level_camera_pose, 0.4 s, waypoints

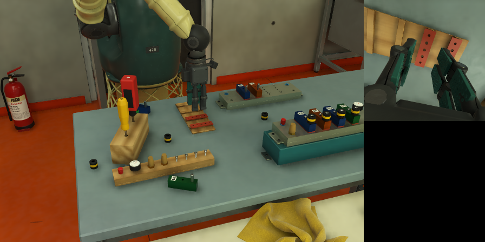R 39 602 1111, 1 100 0, 29 0 -96, 38. Base. Camera 677, -1 52 85, 100 2 0
R510651528501600500529500404038 B500500500

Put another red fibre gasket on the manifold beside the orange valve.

R509661528501600500529500404038
